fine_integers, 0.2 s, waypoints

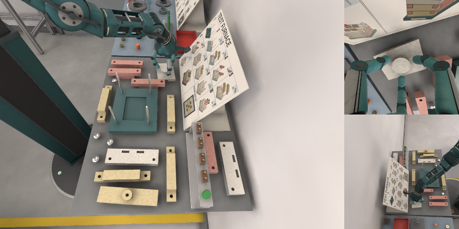R 252 477 40, 0 0 -100, -17 -99 0, 57, tips 0 -37 153, 32 18 153, -32 18 153. Base. Camera 602 -37 605, -26 47 -85, 83 56 5
25213,47734,4032,31296,-2606,10,5705,0,-3734,15257,3157,1823,15265,-3177,1834,15264,0,0,0

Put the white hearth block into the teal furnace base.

25214,47749,3218,31313,-2597,23,4730,0,-3234,15257,2657,1523,15265,-2677,1534,15264,-1,0,1
